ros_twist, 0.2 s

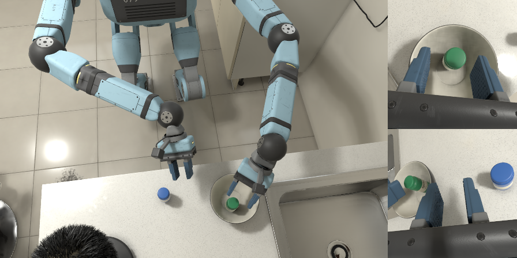R 835 43 133, 84 9 -53, -10 -94 -33, 30. L 917 203 110, 57 -48 -67, -64 -77 0, 56. Camera 1045 25 965, -38 8 -92, 14 99 3

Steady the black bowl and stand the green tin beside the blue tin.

right_twist: {linear: {x: 0.066, y: 0.148, z: -0.034}, angular: {x: 0.01, y: -0.07, z: -0.03}}
right_gripper: {position: 0.030}
left_twist: {linear: {x: 0.001, y: 0.004, z: -0.001}, angular: {x: 0.00, y: 0.00, z: 0.00}}
left_gripper: {position: 0.056}
